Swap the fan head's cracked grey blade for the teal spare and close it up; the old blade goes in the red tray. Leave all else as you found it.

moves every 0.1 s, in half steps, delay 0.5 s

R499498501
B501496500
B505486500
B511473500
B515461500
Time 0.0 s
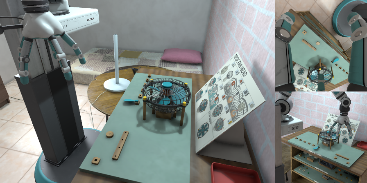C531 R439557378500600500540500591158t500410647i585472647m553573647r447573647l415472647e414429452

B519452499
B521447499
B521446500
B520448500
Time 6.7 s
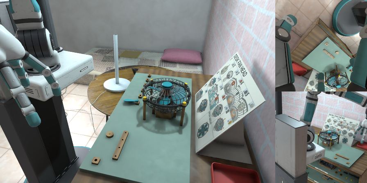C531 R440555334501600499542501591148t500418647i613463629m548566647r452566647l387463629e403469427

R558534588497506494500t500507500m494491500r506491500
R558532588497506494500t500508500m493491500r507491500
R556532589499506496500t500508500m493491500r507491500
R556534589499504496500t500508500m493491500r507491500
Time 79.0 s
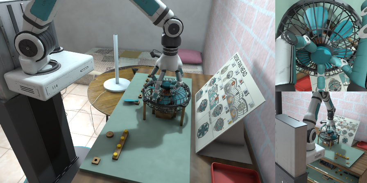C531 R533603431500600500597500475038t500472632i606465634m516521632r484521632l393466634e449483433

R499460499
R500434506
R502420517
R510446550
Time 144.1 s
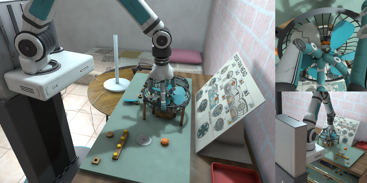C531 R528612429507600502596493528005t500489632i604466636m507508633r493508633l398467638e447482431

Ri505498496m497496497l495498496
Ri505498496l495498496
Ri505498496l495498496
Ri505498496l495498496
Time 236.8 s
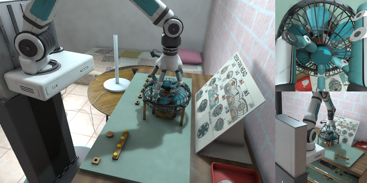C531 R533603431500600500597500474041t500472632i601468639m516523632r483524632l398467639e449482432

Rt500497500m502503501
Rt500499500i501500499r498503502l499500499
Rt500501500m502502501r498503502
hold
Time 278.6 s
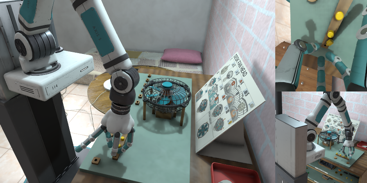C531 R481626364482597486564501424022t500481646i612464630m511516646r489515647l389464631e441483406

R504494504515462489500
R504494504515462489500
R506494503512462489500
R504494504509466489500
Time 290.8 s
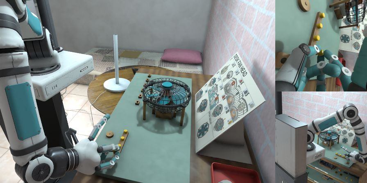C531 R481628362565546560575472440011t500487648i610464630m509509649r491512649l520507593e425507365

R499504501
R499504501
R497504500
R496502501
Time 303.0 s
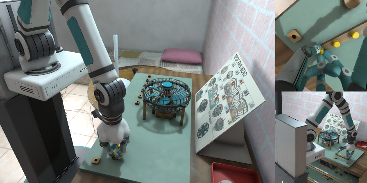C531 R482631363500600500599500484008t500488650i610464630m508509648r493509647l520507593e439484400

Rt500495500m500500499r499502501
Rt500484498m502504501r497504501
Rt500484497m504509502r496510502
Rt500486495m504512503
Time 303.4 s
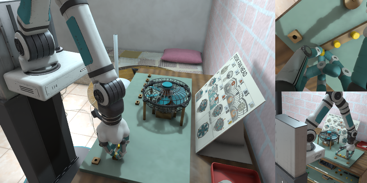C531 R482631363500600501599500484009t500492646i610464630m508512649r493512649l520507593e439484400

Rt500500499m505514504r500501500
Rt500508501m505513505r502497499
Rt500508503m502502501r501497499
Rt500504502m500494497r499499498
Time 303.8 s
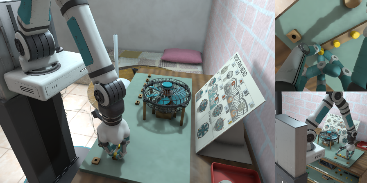C531 R482632363500600500599500484016t500481646i610464630m508511648r492513649l520507593e439485400

Rm499492495r498500498
Rr498501499
hold
Rr499501500
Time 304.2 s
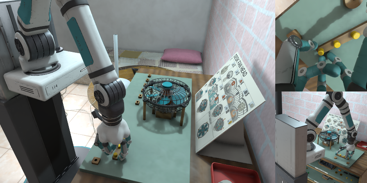C531 R482632363500600500599500484029t500478645i610464630m512524652r491516649l520507593e439485400

hold
hold
Rr499500500
R499502501
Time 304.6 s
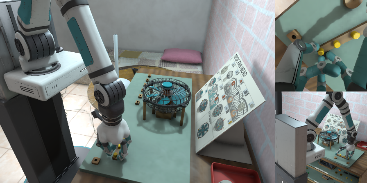C531 R482632363500600500599500484024t500480646i610464630m512516647r489516647l520507593e439485400

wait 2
R499498499
hold
Rt500509501m494492500r506492500
Rt500512501m490485494r510486494
Rt500510500m489484492r511485492
Rt500508498m487480485r511485489
R496500501t500513495r514482485
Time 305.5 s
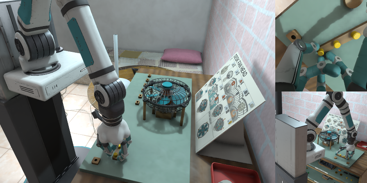C531 R482632363500600500599500484024t500480646i610464630m512516647r488516647l520507593e439485400

Rt500518492r512485487
Rt500523487m490481486
Rt500527483r512487488
Rt500530478m491480486
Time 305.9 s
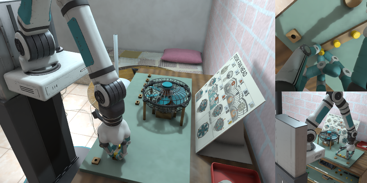C531 R482632363500600500599500484009t500486649i610464630m506512647r494508645l520507593e439485400

Rt500531474
hold
hold
Rt500502500
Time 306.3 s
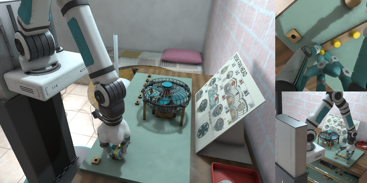C531 R482632363500600500599500484008t500488649i610464630m506513647r494508645l520507593e439485400

Rt500501500m497490496r502493499
Rt500502500m491481488r504488498
Rt500507497r505489497
Rt500512494r506489497
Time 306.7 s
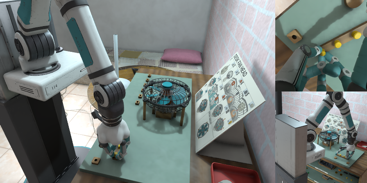C531 R482632363500600500599500484008t500490646i610464630m506514648r495510646l520507593e439485400

Rt500517490m492485489r510490494
Rt500522486r512491492
Rt500526481m491485489r512496493
hold
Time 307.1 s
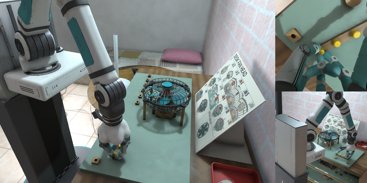C531 R483632363500600500599500484007t500484650i610464630m505508646r493505647l520507593e439485400

Rt500506498r502501498
Rt500508498r502500497
Rt500512497r503500497
Rt500518493r505499497
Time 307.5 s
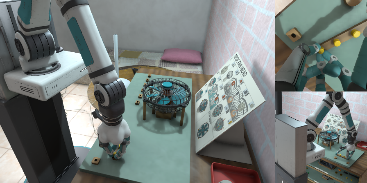C531 R483632362500600500599499484006t500485649i610464630m506508646r494504647l520507593e439485400

Rt500522488m492484488r504499498
Rt500508493m501499497r497509500
Rt500485497m508509500r496509500
Rt500485497m509508500
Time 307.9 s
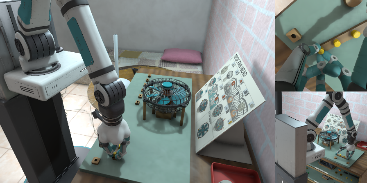C531 R482632363500600500599500484007t500485650i610464630m505508646r493506646l520507593e439485400

Rt500485496m509508500
Rt500493501
Rt500502502m500500501
Rt500507502m498498501
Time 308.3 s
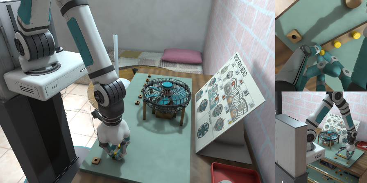C531 R482632363500600500599500484013t500485647i610464630m506512645r491512646l520507593e439485400

Rt500508500
Rm498498500
hold
Rt500501500
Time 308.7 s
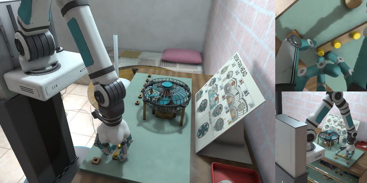C531 R482632363500600500599500484033t500471647i610464630m515520645r488516646l520507593e439485400

hold
hold
Rt500513499m493490499r507491499
Rt500513499
Rt500510500m493490499r507491499
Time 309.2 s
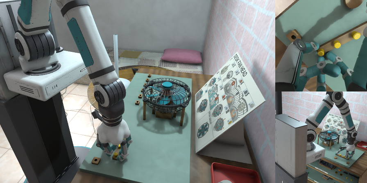C531 R482632363500600500599500484025t500479647i610464630m512517646r488516646l520507593e439485400

Rt500507499m494490498r505494499
Rt500511497m495489498r507490498
Rt500516493m496487497
Rt500520490m495485495r509487495
Rt500523485r510485490
Rt500525481r509487491
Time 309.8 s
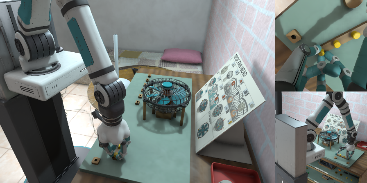C531 R482632363500600500599500484011t500487649i610464630m508513649r493510648l520507593e439485400

hold
hold
Rt500505497
Rt500496499m503505501r498503500
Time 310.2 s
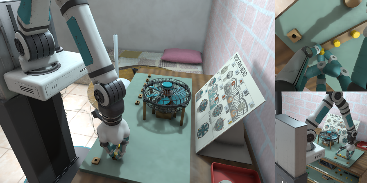C531 R482631363500600500599500484009t500488650i610464630m507511651r494510651l520507593e439484400

Rt500485497m507509501r493509501
Rt500485497
Rt500483497m508509501r493510501
Rt500495501m507508500r496506499
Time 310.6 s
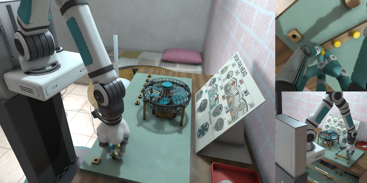C531 R482631363501600500599499484008t500489648i610464630m507512652r494510650l520507593e439484400

Rt500503501m503503498r498502497
Rt500506502m500500497
Rm498497496
Rm498497497r500500499
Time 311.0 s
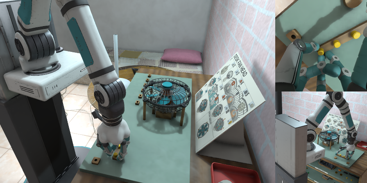C531 R482632363500600500599500484030t500474645i610464630m513518652r488517650l520507593e439485400

Rt500501500m499499498
hold
Rm500500499
hold
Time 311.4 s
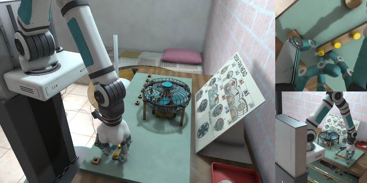C531 R482632363500600500599500484035t500474647i610464630m516522650r486520648l520507593e439485400

R499494501
R499474501499502501500
R499454501499510501500
R500450500496534504500
R500456500491556508500
R501468501491554508500
R500480503493540507500
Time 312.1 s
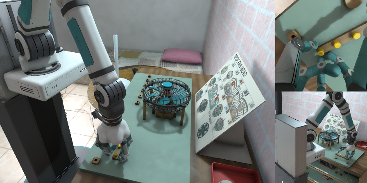C531 R482631363500600500599500484032t500475647i610464630m514519647r486519647l520507593e438484401

R500488500496522501500
hold
R496498498500500500500
R497500500
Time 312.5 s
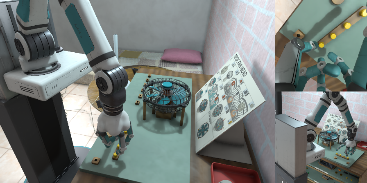C531 R482621363495600496590503456032t500475647i610464630m514519647r486519647l520507593e435480406

Rt500499500i499500502m501501500r499501500l489496526
Rt500495500m503504500r497504500l438480558
Rt500492500i500500501m505507500r495507500l376459537
Rt500490500i502500498m507509500r494509500
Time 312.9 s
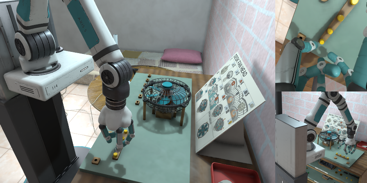C531 R482619363493600494583503444032t500475647i610464630m514519647r486519647l520507593e434480407

Rt500489500m507510500r493510500
Rt500489500m507510500r493510500
Rt500489500m507510500r493510500l488496491
Rt500489500m507509500r493509500l490497492
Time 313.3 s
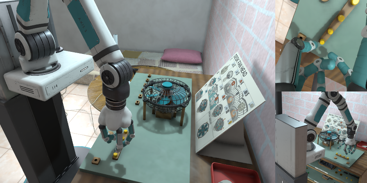C531 R482619363493600494583503444038t500473647i610464631m515521647r484521647l493498638e435480407

Rt500489500m507509500r493509500
Rt500489500i500500501m507509500r493509500
Rt500489500m507510500r493510500
R497504500499504501500t500507500i500500501m496495500r504494500
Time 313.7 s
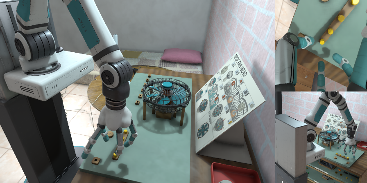C531 R482619363493600494583503444065t500459647i612464629m524533647r477533647l396466637e435480407

R496512501496514504500t500512500m493490500r507490500
R496520501491524508500m493490500r507490500
R494526500487530509500t500508500m495493500r505493500
R493526501487528509500t500509500m495493500r505493500
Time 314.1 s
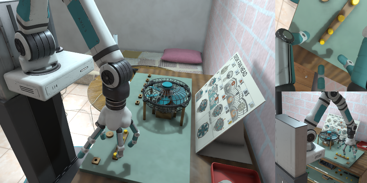C531 R482619363493600494583503444092t500445647i613463629m532543647r469543647l388464630e435480407

R496520501490522507500t500510500m494491500r506492500
R496510501494514503500t500511500m493491500r507491500
R496504501t500511500m493490500r507490500
R497500500t500511499m493490499r507490499
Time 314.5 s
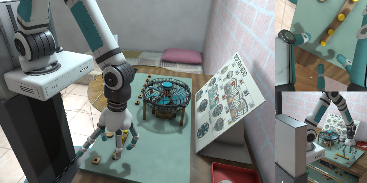C531 R482623363487599491575503434074t500455647i611464631m527537647r474536647l388463630e439482406

Rt500511499m493490499r507490499
Rt500506500m496495500r504495500
Rt500504500m497496500r503495500
Rt500506497m496496497r504495497
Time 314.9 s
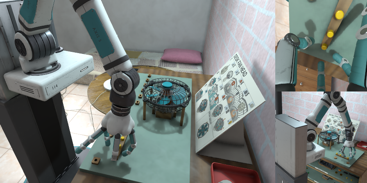C531 R481627363482597487564502423051t500467647i611464631m520527647r480527647l388463630e442484405

Rt500501500m499500500r501499499
Rt500502499m498498499r502497499
Rt500512493i499500500m493490494r507490494l503501503
Rt500523485i496501503m487482487r513482487l506502505
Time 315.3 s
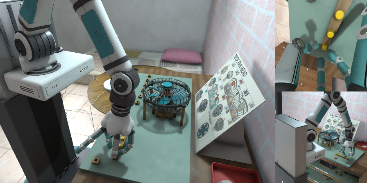C531 R481627363482597487564502423028t500479647i611464631m513518647r487518647l388463630e442484405

R499502501t500495503i498501502m503503502r498503502l502501501
R503514500t500487508i504499497m505508506l497499497
R504524499t500488508i505498496
R504522499
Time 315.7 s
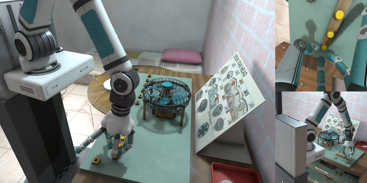C531 R481627363482597487564502423020t500482645i611464631m511515646r490514646l388463630e442484405

R500514500i504499496
R499506501i503499497
hold
hold
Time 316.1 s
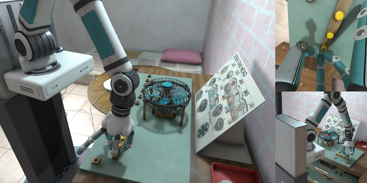C531 R482629363482597487564502423017t500483645i608465634m510513645r490513645l389464631e444486404

Rt500501500m499499500
Rt500505500m497497500r502497500
Rt500506500m497496500r503496500
Rt500506500m497495500r503496500
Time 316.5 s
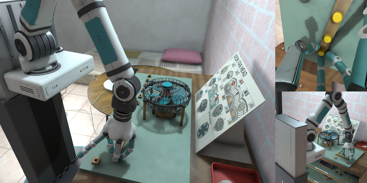C531 R482632363482597487564502423021t500481647i612464630m511515647r489515646l387463629e446487403

Rm497496500r503496500
Rt500506496i499500501m497495496r503496497l501500501
Ri497501502l503501503
Rt500509496i496501504m495494496r504495497l505502504
Rt500509496i495502504
